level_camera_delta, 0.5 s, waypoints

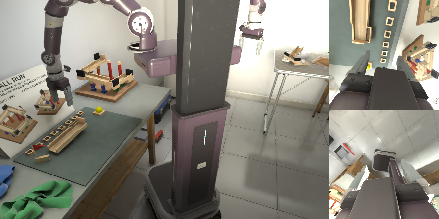R 466 384 1251, 0 100 0, 69 0 -72, 94. L -496 542 969, -1 100 0, -92 -1 40, 78. Base. Camera 690, 0 52 85, 100 0 0

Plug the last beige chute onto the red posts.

R500500499 L547576368499501500500
